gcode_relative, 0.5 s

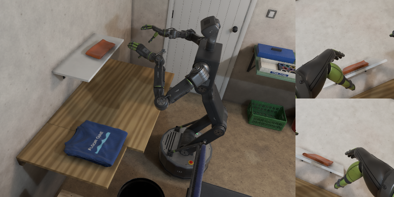R 533 -140 440, 76 36 -54, 58 -1 82, 96, tips 15 -12 123, 21 106 124, 4 106 125, -12 107 122, -28 104 102. L 531 121 439, 76 -37 -53, -57 -1 -82, 96, tips 15 12 123, 21 -105 125, 4 -106 126, -12 -107 121, -27 -101 104. Base. Camera 35 1606 1327, 18 -74 -65, -95 -30 7

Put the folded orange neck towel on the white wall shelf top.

M2
